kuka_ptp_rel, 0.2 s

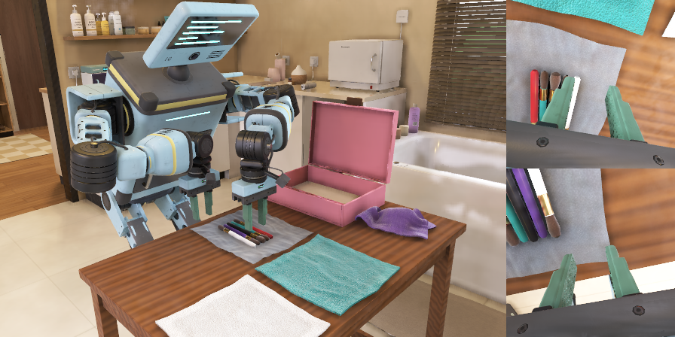R joints 115 33 -95 133 -101 87 -76, 343 -95 780, 0 2 -100, -5 -100 -2, 34. L joints 128 -7 -104 62 102 -80 64, 550 -84 811, -1 1 -100, -5 -100 -1, 36. Torso joints 315. Base. Camera 1265 -785 1287, -68 66 -31, 70 71 -3

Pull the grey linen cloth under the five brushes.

R: PTP_REL {A1 -1.28, A2 -0.78, A3 -1.50, A4 -0.48, A5 -2.24, A6 0.07, A7 0.80}
L: PTP_REL {A1 -3.50, A2 -2.89, A3 -0.92, A4 -4.15, A5 -1.89, A6 1.54, A7 -0.77}
